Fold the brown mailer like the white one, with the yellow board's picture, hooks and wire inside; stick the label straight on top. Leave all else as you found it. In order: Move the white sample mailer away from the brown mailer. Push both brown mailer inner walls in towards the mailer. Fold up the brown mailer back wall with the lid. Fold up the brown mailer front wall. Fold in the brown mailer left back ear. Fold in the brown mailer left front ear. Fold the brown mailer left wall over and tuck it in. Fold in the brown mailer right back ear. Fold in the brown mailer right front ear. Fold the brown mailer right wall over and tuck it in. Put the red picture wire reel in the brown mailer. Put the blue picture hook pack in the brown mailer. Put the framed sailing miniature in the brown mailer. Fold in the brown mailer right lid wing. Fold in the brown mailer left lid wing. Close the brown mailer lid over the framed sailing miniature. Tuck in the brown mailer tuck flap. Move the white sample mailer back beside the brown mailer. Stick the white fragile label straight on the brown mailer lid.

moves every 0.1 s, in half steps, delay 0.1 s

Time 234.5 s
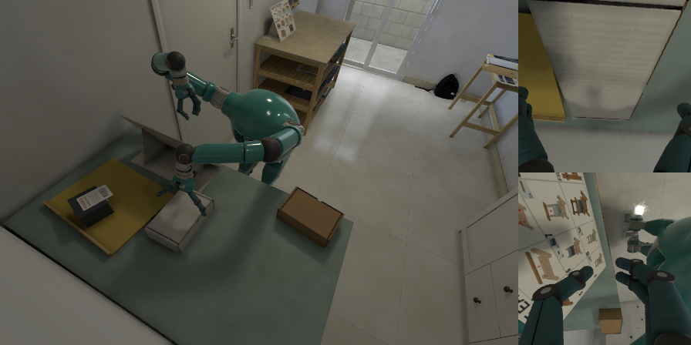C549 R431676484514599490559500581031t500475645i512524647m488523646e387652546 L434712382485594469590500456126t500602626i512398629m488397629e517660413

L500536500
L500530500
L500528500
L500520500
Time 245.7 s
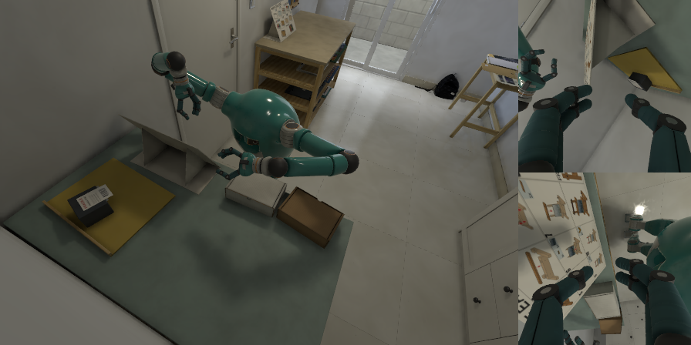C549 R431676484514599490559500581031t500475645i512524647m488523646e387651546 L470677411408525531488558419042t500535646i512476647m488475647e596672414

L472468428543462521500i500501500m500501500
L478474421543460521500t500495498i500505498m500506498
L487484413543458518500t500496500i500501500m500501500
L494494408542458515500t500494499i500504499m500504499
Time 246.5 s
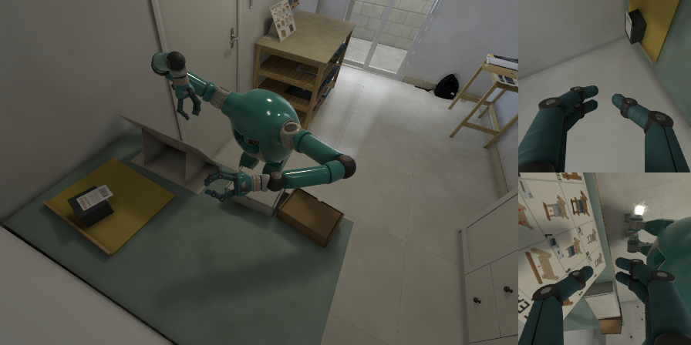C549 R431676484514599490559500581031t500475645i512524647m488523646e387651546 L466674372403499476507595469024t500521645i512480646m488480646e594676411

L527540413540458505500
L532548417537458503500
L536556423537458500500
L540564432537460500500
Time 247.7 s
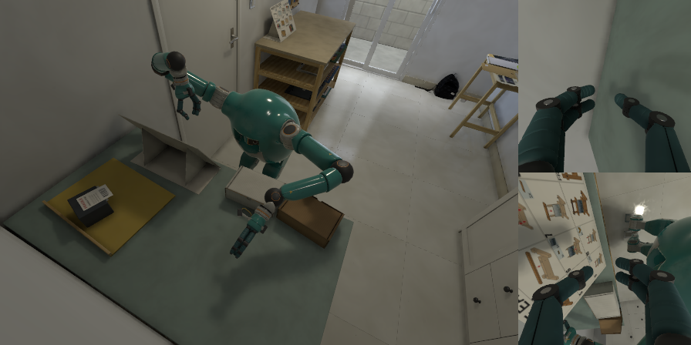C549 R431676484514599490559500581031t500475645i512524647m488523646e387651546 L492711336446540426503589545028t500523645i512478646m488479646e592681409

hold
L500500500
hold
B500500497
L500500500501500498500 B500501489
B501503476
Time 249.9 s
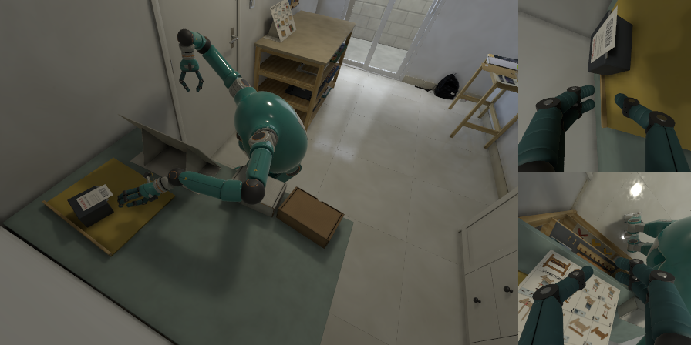C549 R424676540504598483597500526031t500475645i512524647m488523646e429652616 L379713386413542474532588535028t500523645i512478646m488479646e502681381

hold
hold
hold
hold
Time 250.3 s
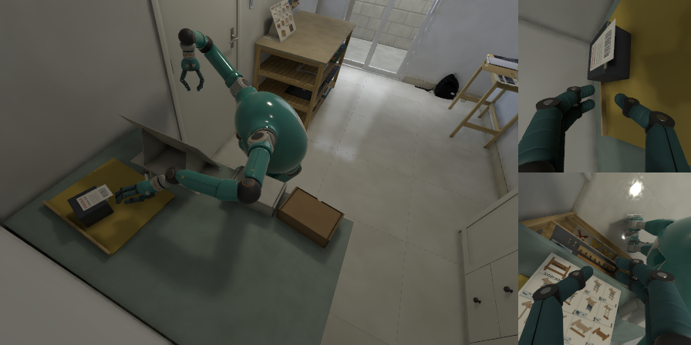C549 R424676541504599483597500525031t500475645i512524647m488523646e431651618 L377713388413542476533588534028t500523645i512478646m488479646e500681381

hold
L481506523497494497500
L463512547494490495500
L451514558494488495500
L450512552494490495500
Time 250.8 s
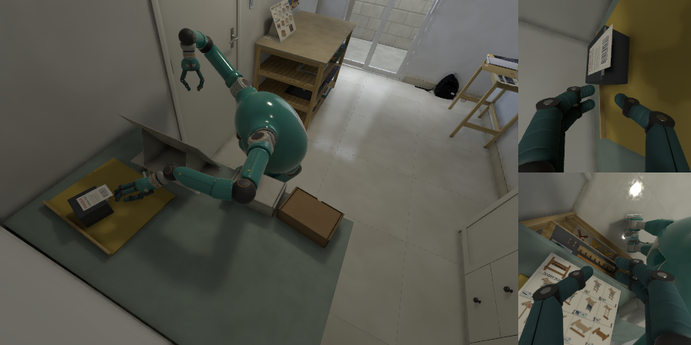C549 R425676541504599483597500524031t500475645i512524647m488523646e431651618 L373714393414543472533588534028t500523645i512478646m488479646e493683382

L447508547
L445506540498498499500
L453502521e453506521
L466502503
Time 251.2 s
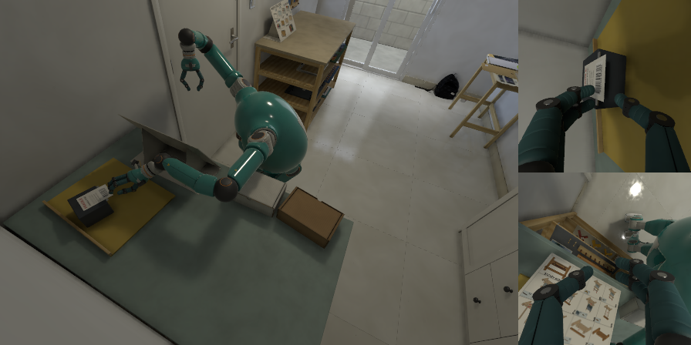C549 R425676541504599483597500524031t500475645i512524647m488523646e431651618 L362716403417544466534588533028t500523645i512478646m488479646e477688387

L474502494
L478502495
L485500495
hold
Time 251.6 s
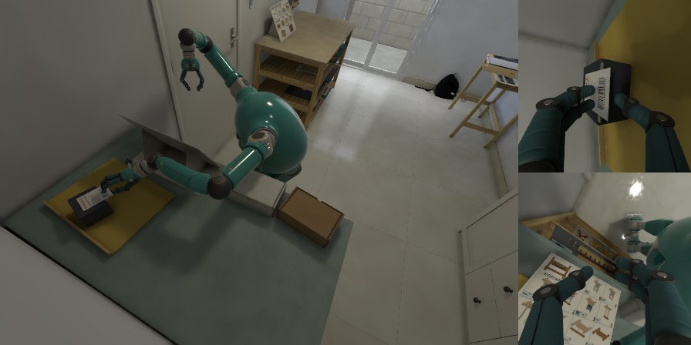C549 R425676541504599483597500524031t500475645i512524647m488523646e431652618 L356716403417544466534588533028t500523645i512478646m488479646e472688390

hold
Lt500496500i500504500m500503500
Li500505500m500504500
Lt500496500
Lt500496500i500505500m500504500
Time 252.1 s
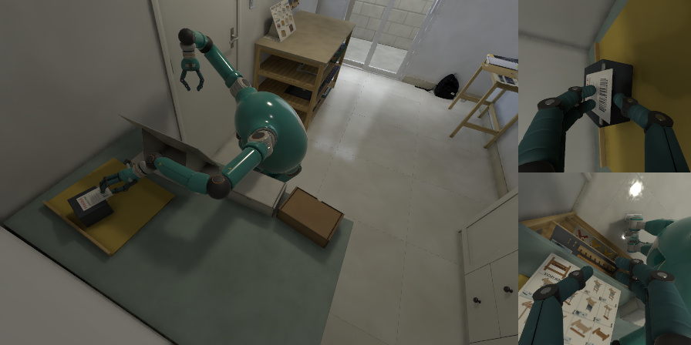C549 R425676541504599483597500525031t500475645i512524647m488523646e431652618 L355716403417544466534588533023t500520645i512481646m488480646e472689390

Lt500496500i500505500m500504500
Lt500496500i500505500m500504500
Lt500496500i500505500m500504500
Lt500496500i500505500m500504500
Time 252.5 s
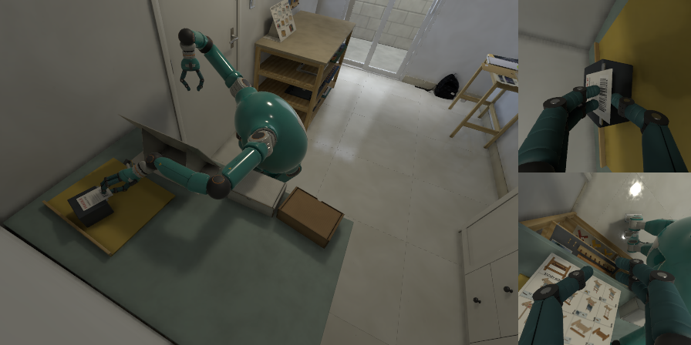C549 R425676541504599483597500524031t500475645i512524647m488523646e431652618 L355716403417544466534588533013t500516645i512486647m488485646e472689390

Lt500496500i500505500m500504500
Lt500496500i500505500m500504500
Lt500496500i500505500m500504500
Lt500496500i500504500m500504500
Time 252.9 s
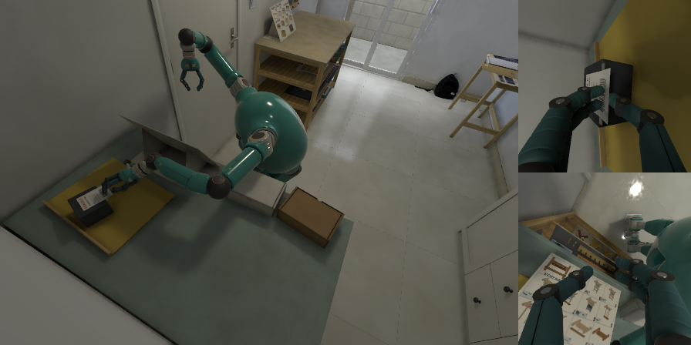C549 R425676541504599483597500524031t500475645i512524647m488523646e431652618 L355716403417544466534588533004t500511645i512492647m488489646e472689390

L500498500t500496500m500502500
L498488499t500496498i500504498m500503499
L494476495t500489494i500510495m500509496
L489462491t500482490i500516492m500514493
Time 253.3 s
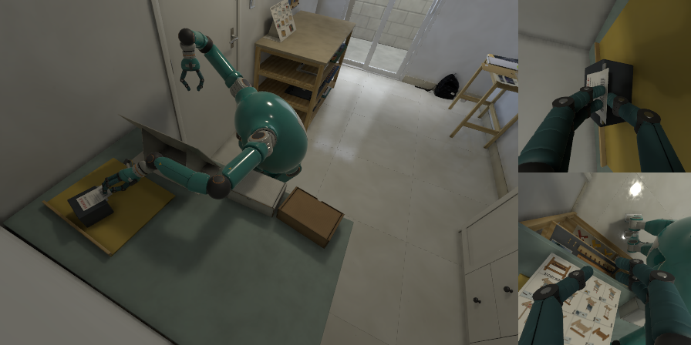C549 R425676541504599483597500524031t500475645i512524647m488523646e431652618 L355715403417544466533588533000t500509646i512493647m488491647e472688390

L486452488t500481489i500517491m500513493
L486448485i500519491m500511495
L486448485t500484492i500515493m500510496e492474509
L496446489t500488494i500510495m500508497
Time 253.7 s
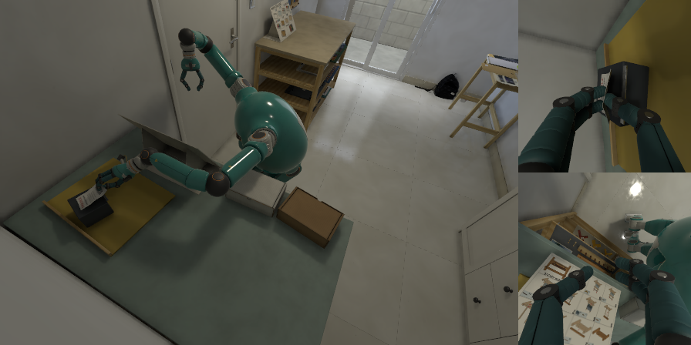C549 R425676541504599483597500524031t500475645i512524647m488523646e431652618 L352706400417544466534588533000t500507644i512496646m488494645e471685391

L506444492
L512444492
L512448492m500509496
L510468495
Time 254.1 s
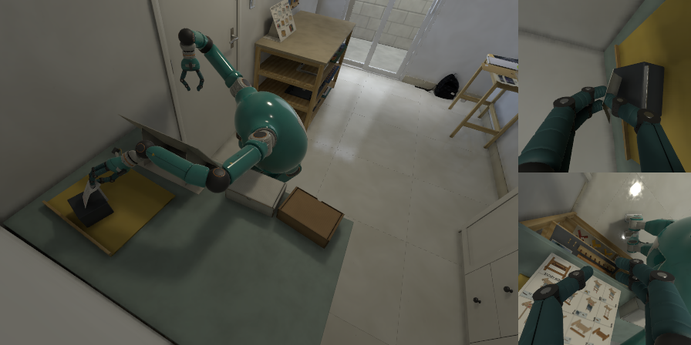C549 R425676541504599483597500525031t500475645i512524647m488523646e431652618 L353694398417544466534588533000t500507644i512496646m488493646e471680392

hold
hold
hold
B498502503
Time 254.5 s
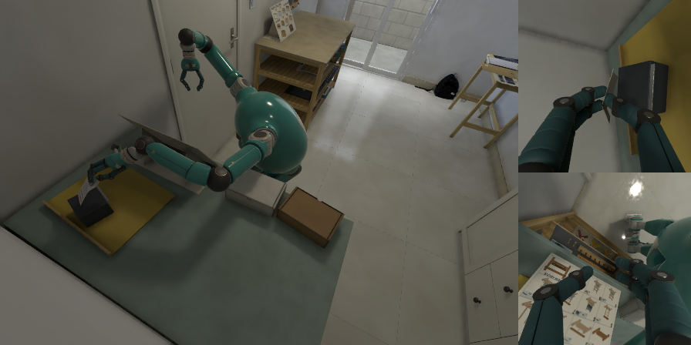C549 R425676541504599483597500524031t500475645i512524647m488523646e431652618 L354690397417544466534588533000t500507644i512496646m488493646e472679391

B493506511
L501500498 B486513522
B478520532
B471526541
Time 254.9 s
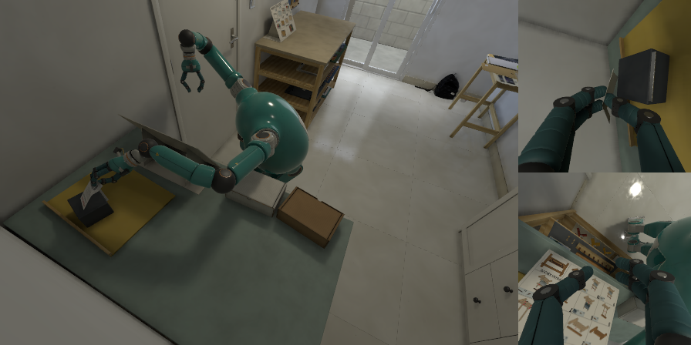C549 R427676537505598483596500528031t500475645i512524647m488523646e431652613 L361690391418544463533588533000t500507644i512496646m488493646e479679388

B467530548
B464531552
B463532553
B465531552
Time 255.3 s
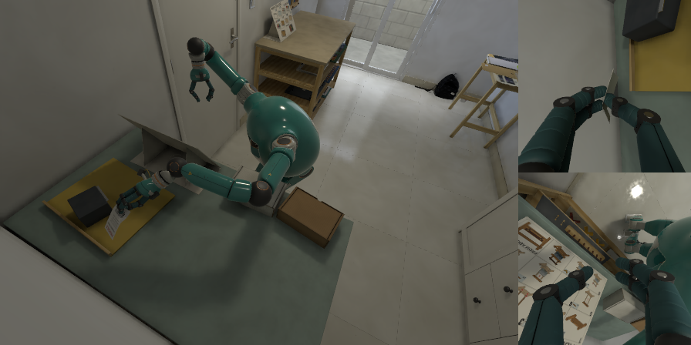C549 R445676512507599484591500542031t500475645i512524647m488523646e438652586 L403690358425544451527588538000t500507644i512496646m488493646e525679373

B468528547
B473524540
B479518531
B487512520
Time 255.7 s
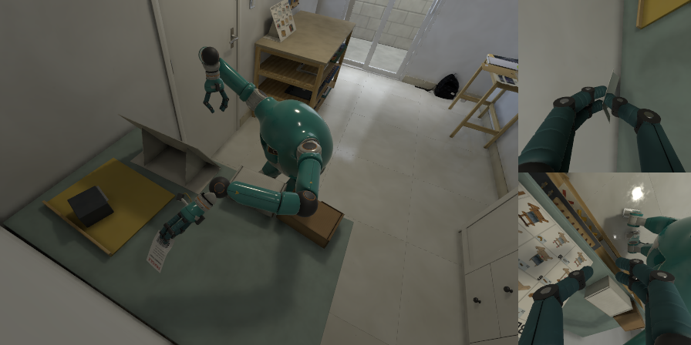C549 R462676496509599486585500553031t500475645i512524647m488523646e444651571 L439690337431544443522588541000t500507644i512496646m488493646e553679368

B494505509
B498503505
B497507509
B493514518
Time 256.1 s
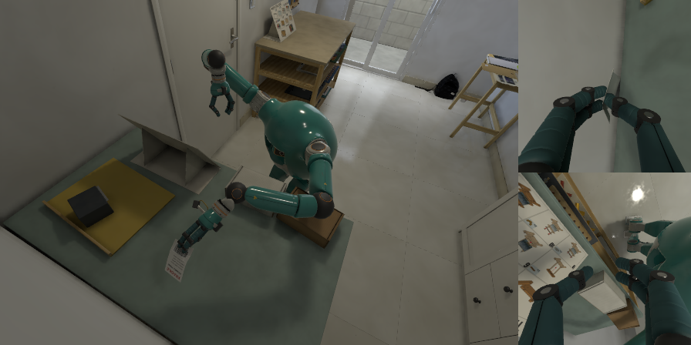C549 R467676491510599486583500556031t500475645i512524647m488523646e447651565 L450690332433544440520588542000t500507644i512496646m488493646e563679367

B489521526
B486526533
B484530538
B482532542
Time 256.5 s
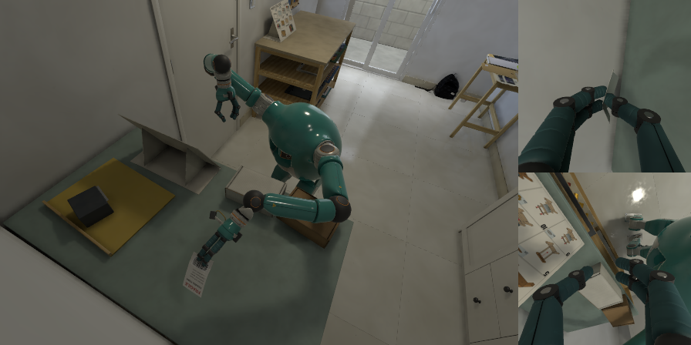C549 R476676480511598486578500562031t500475645i512524647m488523646e451652552 L471690320438544435517588543000t500507644i512496646m488493646e581679363

B481534544
B481535545
B481534545
B482533543
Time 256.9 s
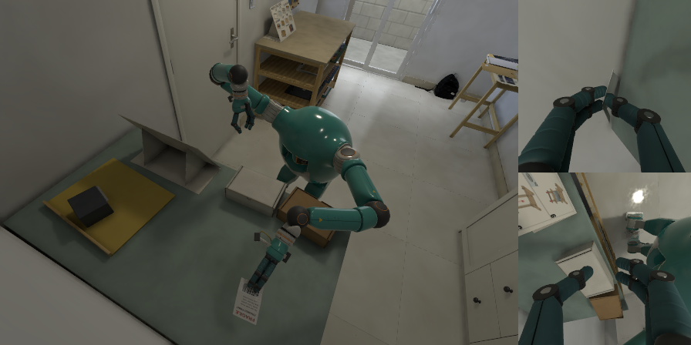C549 R498676459513599488568500573031t500475645i512524647m488523646e464652524 L517690300448544427511588546000t500507644i512496646m488493646e623679359

B483530539
B486526534
B488522529
B491517522
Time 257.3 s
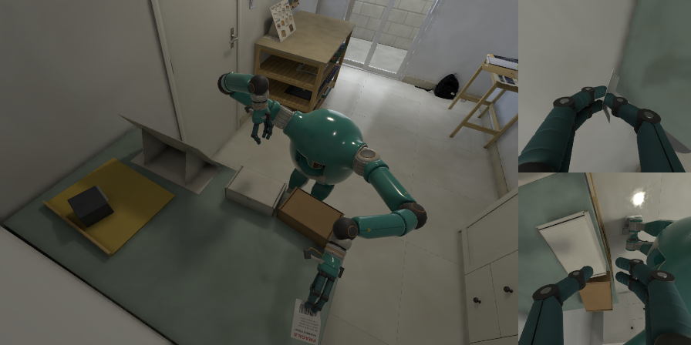C549 R517676446514599490560500580031t500475645i512524647m488523646e475651508 L553690290457544421505588546000t500507644i512496646m488493646e651679360

B494511514
hold
hold
hold
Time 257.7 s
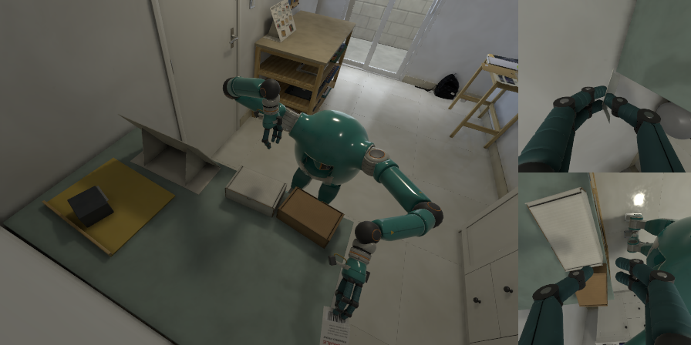C549 R524676442514599490557500582031t500475645i512524647m488523646e478651504 L565690287459544420504588547000t500507644i512496646m488493646e658679361

hold
hold
Lt500489495m500510495
hold
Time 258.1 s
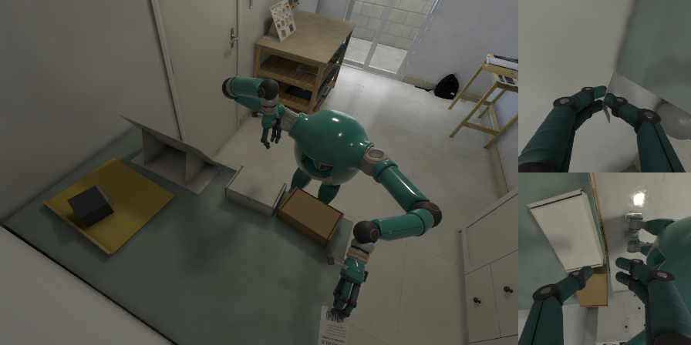C549 R523676443514599490557500582031t500475645i512524647m488523646e477652504 L564690288460544420504588547000t500507644i512496646m488493646e657679361

hold
hold
L496494499490508505500
L492488501482516511500
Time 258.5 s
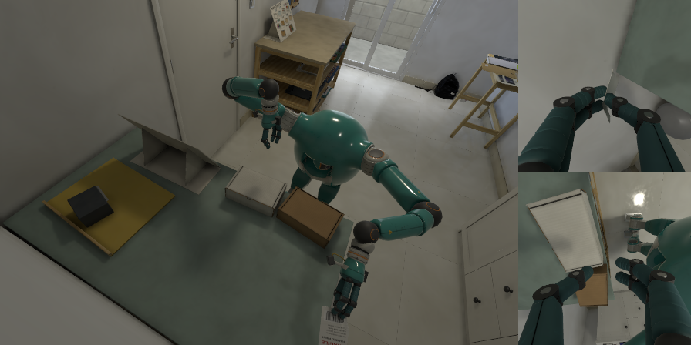C549 R523676443514599490557500582031t500475645i512524647m488523646e477652504 L564690288459543420504589546000t500507644i512496646m488494645e657679361

L488486508478524513500
L484486515478528513500
L478486526480532514500
L475486539480538514500
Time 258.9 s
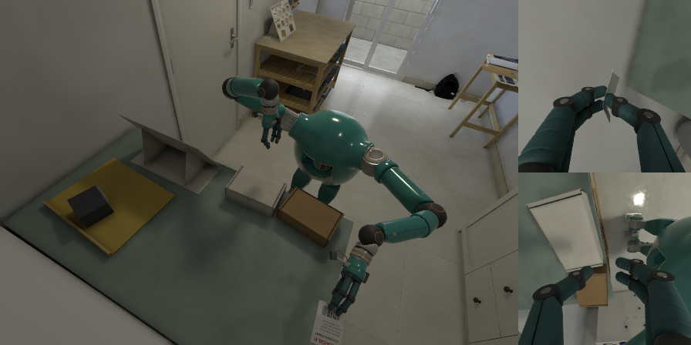C549 R523676443514598490557500582031t500475645i512524647m488523646e477652504 L561687290441526424502595531000t500507644i512496646m488494645e664681362

L473486553481542513500
L470488566484546513500
L470492582485552511500
L469494592488554508500t500487494i500511495m500511495
